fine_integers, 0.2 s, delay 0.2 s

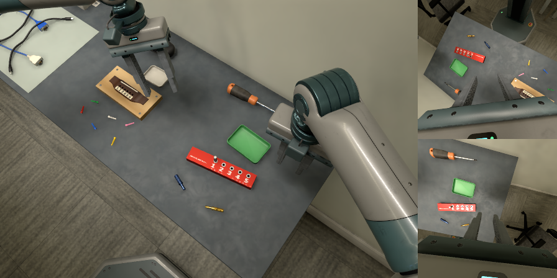R 641 -156 200, 0 0 -100, 8 -100 0, 34. L 613 197 207, -11 -32 -94, -64 75 -18, 60. Camera 369 -186 838, 30 29 -91, 62 -79 -5
64099,-15619,19980,31355,1274,-20,3416,61339,19674,20748,9612,-27335,3914,5987

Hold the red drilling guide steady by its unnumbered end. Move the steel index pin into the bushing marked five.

61882,-6711,15589,31342,2167,-50,3416,59176,13871,14272,14949,-22613,6229,5986
